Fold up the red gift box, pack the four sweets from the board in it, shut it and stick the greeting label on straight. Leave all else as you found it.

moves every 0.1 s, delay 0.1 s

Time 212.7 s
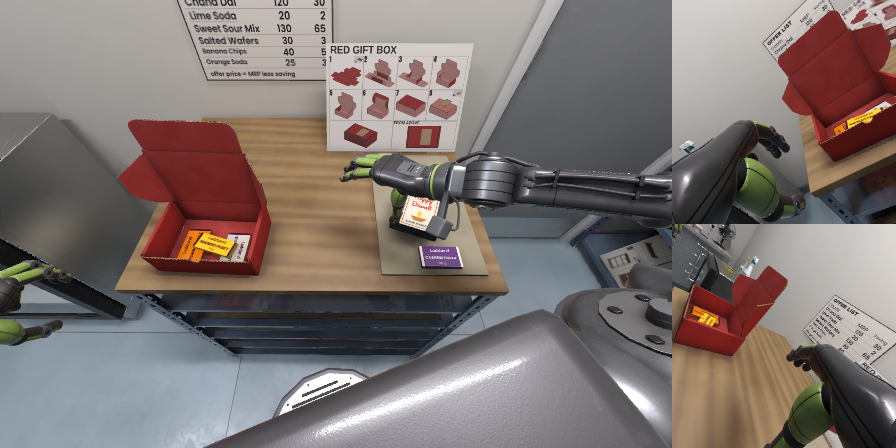C554 R518600337466591525426458552096t515481619i521612621m504613622r487613618l472610598e621551286 L389599284496591542507542410057t515489625i523417626m506417625r490460566l479461559e388571166 E480554

R495498498 B498534469
B497542463
B497548457
B498552452
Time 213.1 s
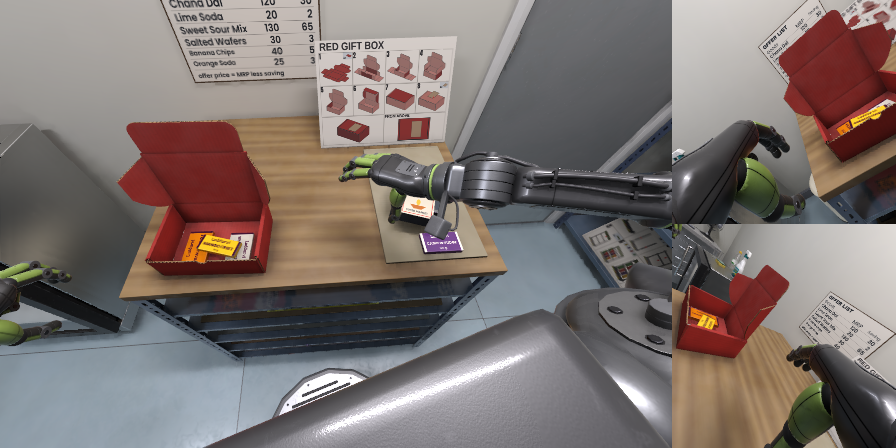C554 R517600337465591524426458552096t515481619i521612621m504613622r487613618l472610598e620551286 L389599284496591542507542410057t515489625i523417626m506417625r490460566l479461559e388571166 E480554

B498556448
B498560446
B498561444
B497561445
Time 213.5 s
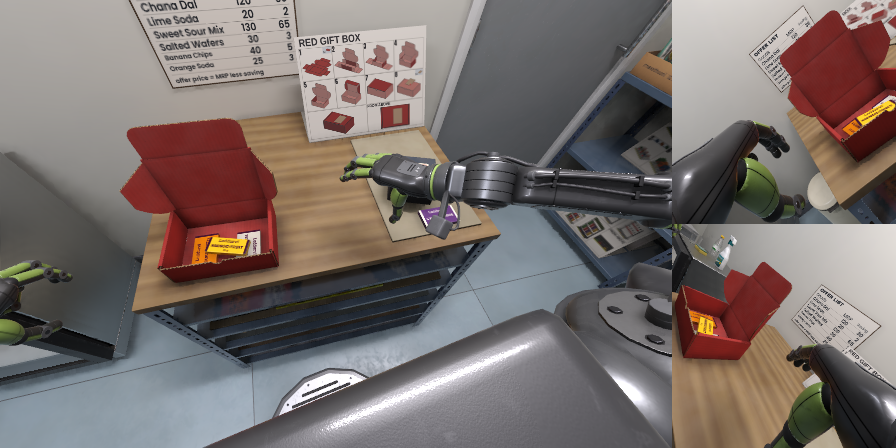C554 R518600338465591524426458552096t515481619i521612621m504613622r487613618l472610598e621551286 L389599285496591542507542410057t515489625i523417626m506417625r490460566l479461559e388571167 E480554

B497560446
B498557448
B498553451
B498548456
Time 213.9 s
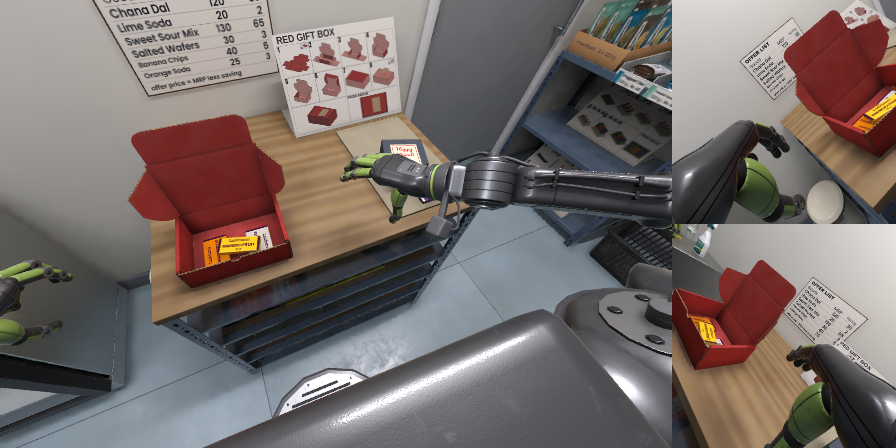C554 R518599338466591525426458552096t515481619i521612621m504613622r487613618l472610598e622551287 L390599285496590542507543410057t515489625i523417626m506417625r490460566l479461559e389571167 E480554

B498542462
B498535468
B498527475
B498518483
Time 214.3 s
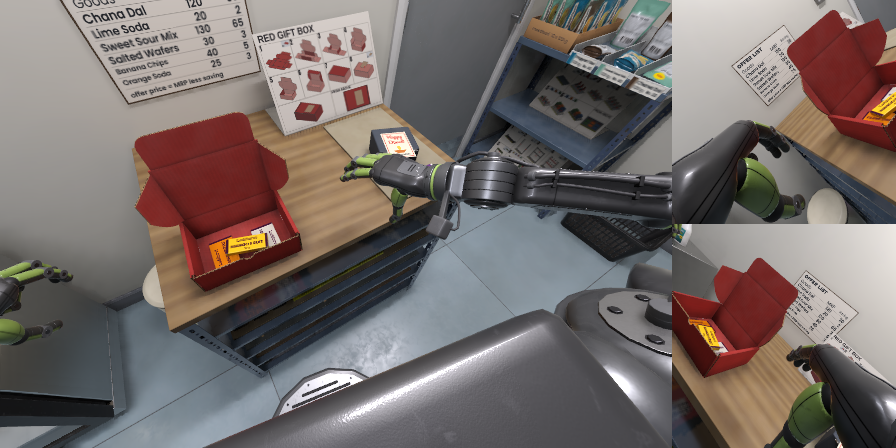C554 R518599338466591525426458552096t515481619i521612621m504613622r487613618l472610598e623551287 L390599285496591542507542410057t515489625i523417626m506417625r490460566l479461559e390571167 E480554

B499509492
hold
hold
hold
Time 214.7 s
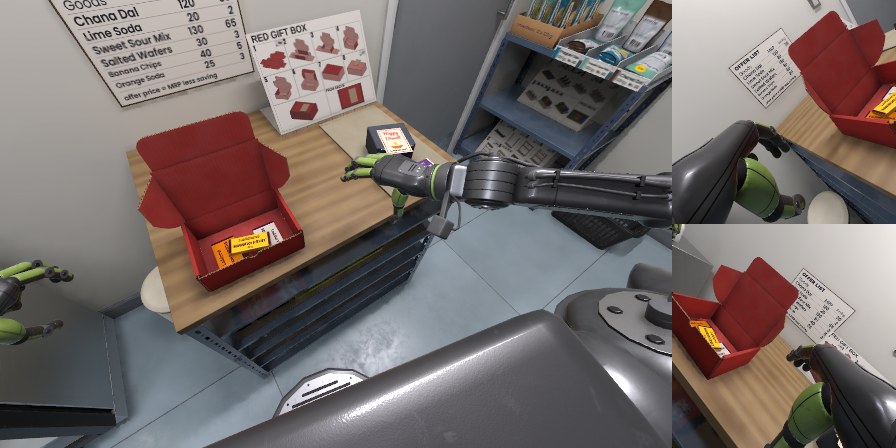C554 R519600338466591525426458552096t515481619i521612621m504613622r487613618l472610598e623551287 L390599285496591542507542410057t515489625i523417626m506417625r490460566l479461559e390571167 E480554

hold
hold
hold
hold
